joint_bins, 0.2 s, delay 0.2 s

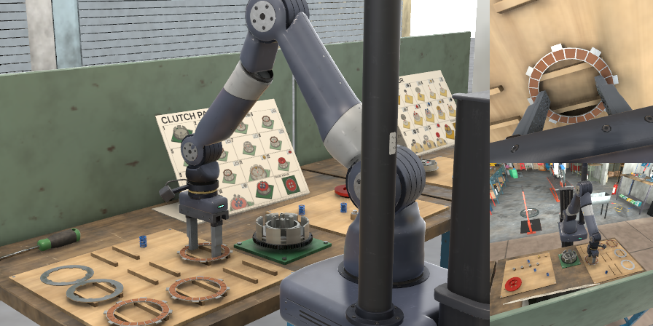R joints -17 43 96 0 40 99, 465 124 888, 0 0 -100, 99 13 0, 65. Torso joints 546. Base. Camera -747 916 1422, 78 -58 -23, -60 -80 -2

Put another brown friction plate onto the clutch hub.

129 119 128 128 137 127 154 128 128 128 128
